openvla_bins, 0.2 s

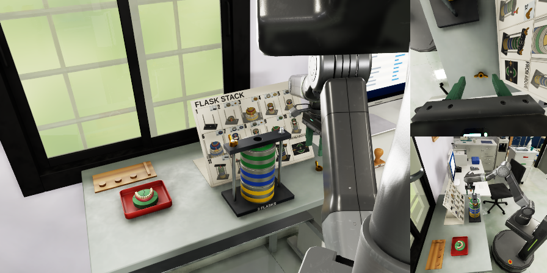R 371 36 1102, 6 88 47, -30 -43 85, 62. Camera 684, -7 -88 -48

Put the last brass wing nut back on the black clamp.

142 138 142 130 140 135 143
